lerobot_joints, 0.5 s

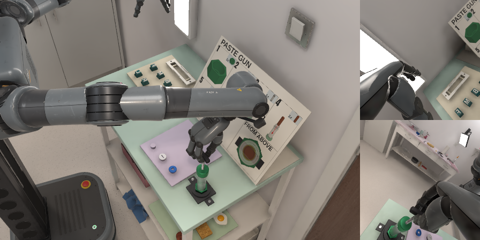R joints 107 59 -133 50 -53 115 -15, 539 -398 197, -6 -3 -100, -98 -16 7, 7, tips 16 36 123, 25 59 124, 6 60 124, -13 42 57. L joints 46 62 -21 123 57 -97 51, 570 219 268, 0 0 -100, -100 0 0, 96, tips 17 13 122, 29 -106 123, 6 -107 125, -18 -107 121. Torso joints 610. Base. Camera 287 -934 1038, 21 61 -76, 95 -32 0
{"right_j1.pos": 106.8, "right_j2.pos": 59.0, "right_j3.pos": -132.8, "right_j4.pos": 50.0, "right_j5.pos": -53.0, "right_j6.pos": 115.5, "right_j7.pos": -15.1, "right_grip.pos": 7, "right_thumb_x.pos": 16.0, "right_thumb_y.pos": 35.9, "right_thumb_z.pos": 122.8, "right_index_x.pos": 24.6, "right_index_y.pos": 58.9, "right_index_z.pos": 124.1, "right_middle_x.pos": 5.6, "right_middle_y.pos": 59.7, "right_middle_z.pos": 124.2, "right_ring_x.pos": -13.5, "right_ring_y.pos": 42.1, "right_ring_z.pos": 56.6, "left_j1.pos": 45.7, "left_j2.pos": 61.7, "left_j3.pos": -21.2, "left_j4.pos": 122.8, "left_j5.pos": 57.0, "left_j6.pos": -97.1, "left_j7.pos": 51.0, "left_grip.pos": 100, "left_thumb_x.pos": 16.9, "left_thumb_y.pos": 12.7, "left_thumb_z.pos": 122.0, "left_index_x.pos": 29.1, "left_index_y.pos": -106.0, "left_index_z.pos": 123.5, "left_middle_x.pos": 5.6, "left_middle_y.pos": -106.9, "left_middle_z.pos": 124.6, "left_ring_x.pos": -18.0, "left_ring_y.pos": -107.0, "left_ring_z.pos": 121.0, "t1.pos": 609.5, "forward.pos": 0.0, "left.pos": 0.0, "turn_left.pos": 0.0}

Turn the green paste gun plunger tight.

{"right_j1.pos": 107.0, "right_j2.pos": 56.5, "right_j3.pos": -144.2, "right_j4.pos": 44.3, "right_j5.pos": -35.0, "right_j6.pos": 115.7, "right_j7.pos": -4.5, "right_grip.pos": 11, "right_thumb_x.pos": 15.8, "right_thumb_y.pos": 33.5, "right_thumb_z.pos": 123.0, "right_index_x.pos": 24.6, "right_index_y.pos": 60.7, "right_index_z.pos": 124.2, "right_middle_x.pos": 5.6, "right_middle_y.pos": 61.9, "right_middle_z.pos": 124.4, "right_ring_x.pos": -13.3, "right_ring_y.pos": 41.8, "right_ring_z.pos": 57.1, "left_j1.pos": 45.6, "left_j2.pos": 61.7, "left_j3.pos": -21.2, "left_j4.pos": 122.7, "left_j5.pos": 57.0, "left_j6.pos": -97.1, "left_j7.pos": 51.0, "left_grip.pos": 100, "left_thumb_x.pos": 16.9, "left_thumb_y.pos": 12.7, "left_thumb_z.pos": 122.0, "left_index_x.pos": 29.1, "left_index_y.pos": -106.0, "left_index_z.pos": 123.5, "left_middle_x.pos": 5.6, "left_middle_y.pos": -106.9, "left_middle_z.pos": 124.6, "left_ring_x.pos": -18.0, "left_ring_y.pos": -107.0, "left_ring_z.pos": 121.0, "t1.pos": 609.7, "forward.pos": 0.0, "left.pos": 0.0, "turn_left.pos": 0.0}
